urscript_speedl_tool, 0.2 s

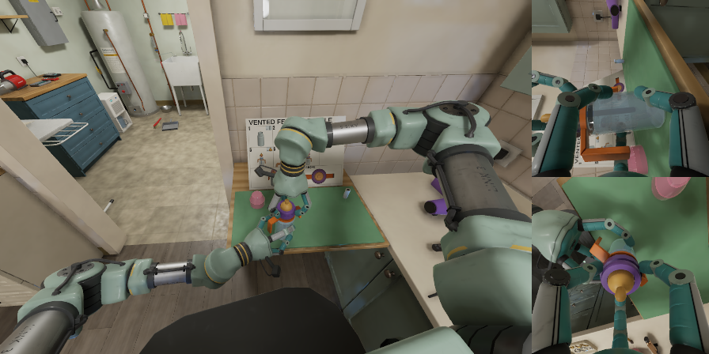R 64 445 359, -1 100 -2, 79 2 61, 54, tips 0 -36 146, 32 19 146, -27 16 145. L 69 521 340, 81 13 57, 20 86 -47, 58, tips 0 31 144, 22 -8 144, -50 -27 146. Base. Camera 594, 0 66 75, 100 0 0

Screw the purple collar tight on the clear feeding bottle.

speedl(in_tool([0.003, -0.008, 0.001, -0.02, 0.02, 1.94]), a=5) # right
rq_move(185) # right
set_thumb([0.000, 0.000, 0.000]) # right
set_index([0.000, 0.000, 0.000]) # right
set_middle([0.000, 0.000, 0.000]) # right
speedl(in_tool([0.000, 0.000, 0.000, 0.00, 0.00, 0.00]), a=5) # left
rq_move(178) # left
set_thumb([0.000, 0.000, 0.000]) # left
set_index([0.000, 0.000, 0.000]) # left
set_middle([0.000, 0.000, 0.000]) # left
set_base([0.000, 0.000, 0.00])
